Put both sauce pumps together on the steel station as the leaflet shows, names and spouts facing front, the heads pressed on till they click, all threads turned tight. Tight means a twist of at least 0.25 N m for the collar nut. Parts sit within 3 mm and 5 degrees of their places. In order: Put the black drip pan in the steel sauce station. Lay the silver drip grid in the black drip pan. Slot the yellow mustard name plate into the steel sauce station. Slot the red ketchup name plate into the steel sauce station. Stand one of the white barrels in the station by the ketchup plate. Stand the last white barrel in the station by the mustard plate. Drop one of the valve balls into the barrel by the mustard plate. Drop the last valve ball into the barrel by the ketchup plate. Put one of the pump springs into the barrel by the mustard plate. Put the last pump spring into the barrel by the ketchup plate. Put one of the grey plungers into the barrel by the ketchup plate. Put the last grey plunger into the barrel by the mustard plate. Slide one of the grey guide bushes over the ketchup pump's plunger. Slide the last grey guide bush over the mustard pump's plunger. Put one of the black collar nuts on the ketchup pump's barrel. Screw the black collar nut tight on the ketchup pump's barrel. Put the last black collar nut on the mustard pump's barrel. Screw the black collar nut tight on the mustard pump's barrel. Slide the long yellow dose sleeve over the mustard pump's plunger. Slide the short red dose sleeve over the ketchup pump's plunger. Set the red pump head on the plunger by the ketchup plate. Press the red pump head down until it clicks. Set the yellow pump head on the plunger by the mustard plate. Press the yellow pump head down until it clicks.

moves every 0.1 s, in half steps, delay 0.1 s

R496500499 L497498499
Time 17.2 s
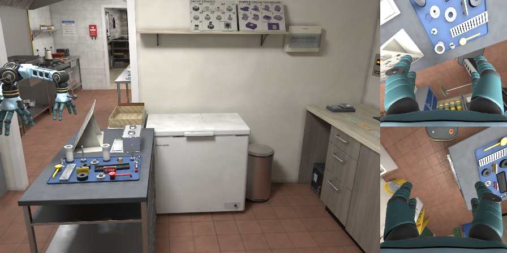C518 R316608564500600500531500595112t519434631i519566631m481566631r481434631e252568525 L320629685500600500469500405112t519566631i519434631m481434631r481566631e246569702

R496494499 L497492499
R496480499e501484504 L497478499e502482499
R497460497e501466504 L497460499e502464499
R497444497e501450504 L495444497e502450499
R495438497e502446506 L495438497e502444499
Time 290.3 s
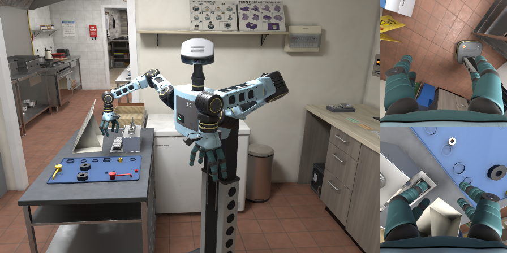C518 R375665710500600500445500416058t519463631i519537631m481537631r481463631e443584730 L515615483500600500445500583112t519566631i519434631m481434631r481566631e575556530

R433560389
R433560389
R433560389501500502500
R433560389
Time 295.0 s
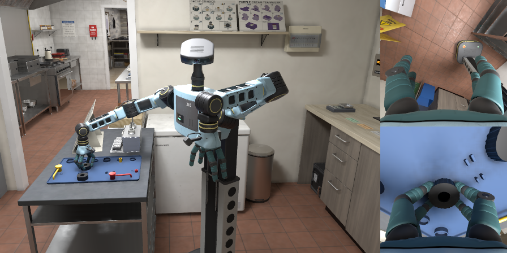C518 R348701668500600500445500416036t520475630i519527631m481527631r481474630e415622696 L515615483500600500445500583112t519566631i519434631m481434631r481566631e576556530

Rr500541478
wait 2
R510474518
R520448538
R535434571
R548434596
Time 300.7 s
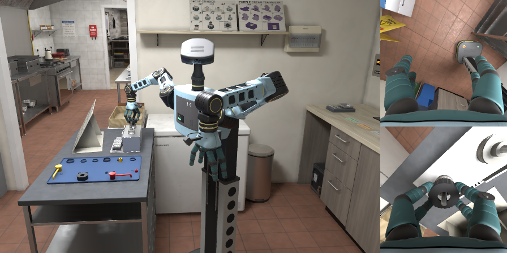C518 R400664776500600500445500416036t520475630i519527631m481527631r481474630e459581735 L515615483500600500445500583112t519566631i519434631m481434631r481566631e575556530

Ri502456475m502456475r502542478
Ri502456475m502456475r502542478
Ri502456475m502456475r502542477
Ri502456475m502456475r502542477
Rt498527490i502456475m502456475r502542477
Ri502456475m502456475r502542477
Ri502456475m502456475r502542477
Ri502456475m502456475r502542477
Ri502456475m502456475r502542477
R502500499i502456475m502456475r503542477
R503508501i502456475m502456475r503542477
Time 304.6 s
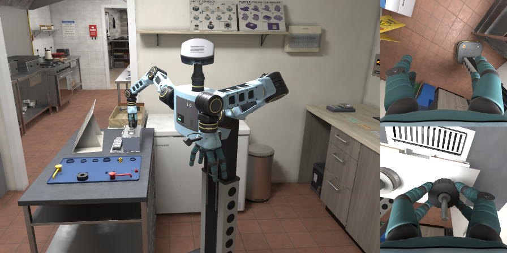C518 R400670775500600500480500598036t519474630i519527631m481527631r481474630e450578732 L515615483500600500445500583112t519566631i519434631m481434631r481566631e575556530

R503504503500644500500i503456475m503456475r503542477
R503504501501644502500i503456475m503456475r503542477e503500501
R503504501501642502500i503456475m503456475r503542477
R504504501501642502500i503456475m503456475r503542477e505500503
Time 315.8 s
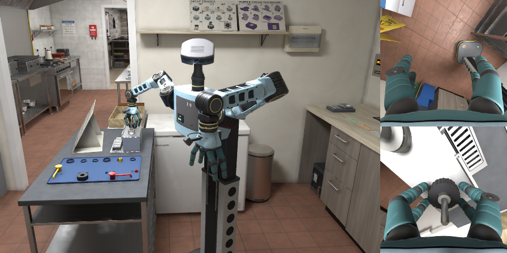C518 R400672776500600500410500543055t518464631i519535631m481536631r481464631e458585736 L515615483500600500445500583112t519566631i519434631m481434631r481566631e575556530

R500498500500360500500e503506501
R500498500500360500500
R500498500500360500500
R502498499500360500500
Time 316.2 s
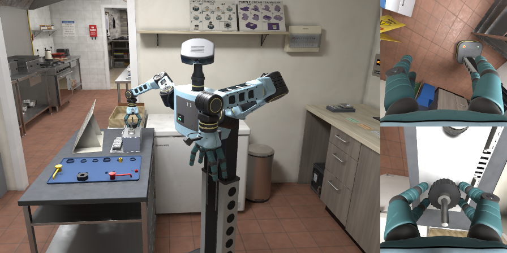C518 R400672776500600500406500467055t518464631i519535631m481536631r481464631e459587736 L515615483500600500445500583112t519566631i519434631m481434631r481566631e575556530

R502500499500360500500
R502500499500360500500
R502500499502360499500
R502498499502360499500
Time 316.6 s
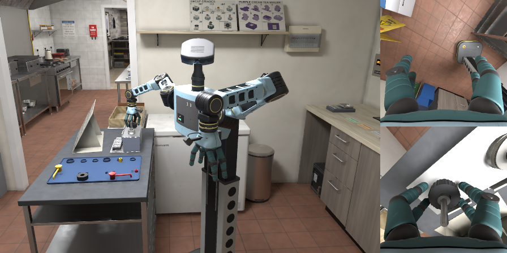C518 R400672776500600500457500410055t518464631i519535631m481536631r481464631e460589737 L515615483500600500445500583112t519566631i519434631m481434631r481566631e575556530

R502498499500382500500
R502498499500424500500
hold
hold
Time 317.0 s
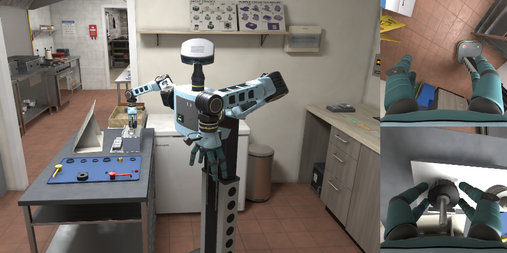C518 R400672776500600500524500403055t518464631i519535631m481536631r481464631e461591737 L515615483500600500445500583112t519566631i519434631m481434631r481566631e575556530

hold
hold
R500500500500502500500t500506500i500494500m500494500r500506500
R502500499500510500500t500512500i500488500m500488500r500512500
R502500499500546500500t500512500i500488500m500488500r500512500
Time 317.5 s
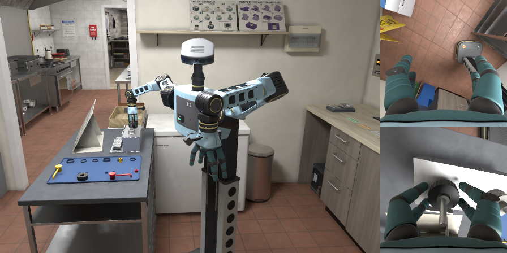C518 R400672776500600500528500404053t518465631i519535631m481535631r481465631e461591737 L515615483500600500445500583112t519566631i519434631m481434631r481566631e575556530

R502498499500588500500t500510500i500489500m500496500r500512500
R502498499500622500500t500509498i500484496m500482496r500516496
R502500499500636500500t500521492i500467486m500464486r500533486
R502500499500640500500t500529486i500454474m500452474r500544475
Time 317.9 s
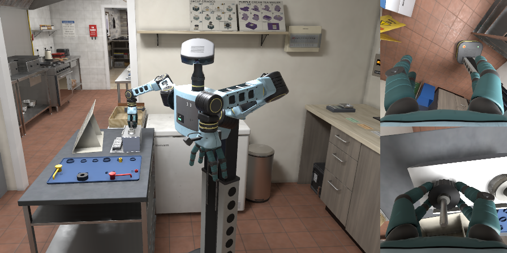C518 R400672776500600500491500400039t518473631i519529632m481531631r481472632e461590737 L515615483500600500445500583112t519566631i519434631m481434631r481566631e575556530

R500500500500642500500m500454475
R500498500500642500500t500527488r500543476
R501498502500642500500i500456475
R501498502500642500500i500456476
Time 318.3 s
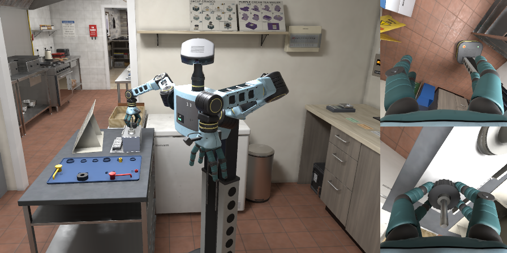C518 R400672775500600500422500437036t520475630i519527631m481528631r481473631e460589737 L515615483500600500444500583112t519566631i519434631m481434631r481566631e575556530

R501498502500642500500
R501498502500642500500
R501498502500642500500
R503498503500642500500
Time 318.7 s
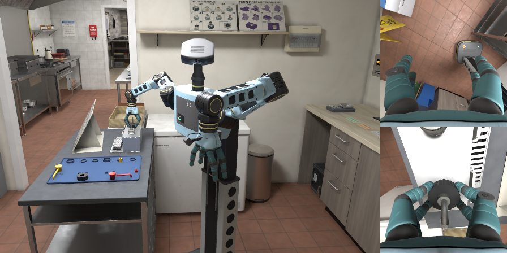C518 R400672775500600500401500511035t520476630i519527631m481528631r481473631e458587736 L515615483500600500444500583112t519566631i519434631m481434631r481566631e575556530

R503498503500642500500
R503498503500642500500
R503498503500642500500e485482492
R503498503500642500500
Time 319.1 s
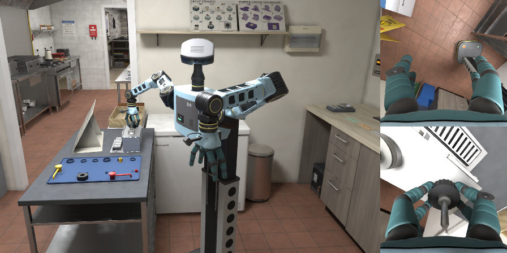C518 R400672775500600500439500579035t520476630i519527631m481528631r481473631e457585735 L515615483500600500444500583112t519566631i519434631m481434631r481566631e575556530

R505498503500642500500
R505498503500642500500
R505498503501642502500
R505498503501642502500
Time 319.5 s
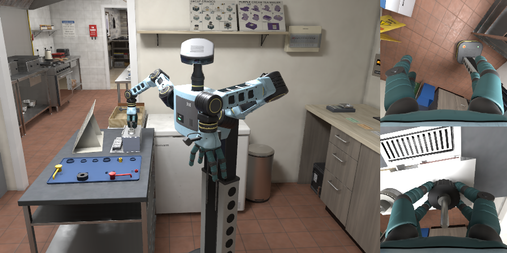C518 R400672775501600500514500599035t520476630i519527631m481528631r481473631e454582734 L515615483500600500444500583112t519566631i519434631m481434631r481566631e575556530

R505498503500642500500
R504498501500642500500t498526489i501456475m501456476r501543476
R504498501500642500500
R504498501500642500500
